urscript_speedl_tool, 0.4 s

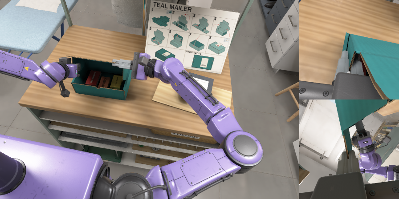R -95 526 519, -95 15 28, -11 67 -73, 2. L -285 627 588, 12 62 78, 99 -2 -13, 7. Camera 749, 5 83 56, 100 -6 0

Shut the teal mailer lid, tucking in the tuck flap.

speedl(in_tool([0.002, 0.001, 0.001, 0.00, 0.00, 0.00]), a=5) # right
rq_move(254) # right
speedl(in_tool([0.010, 0.001, -0.013, 0.03, 0.01, 0.06]), a=5) # left
rq_move(195) # left
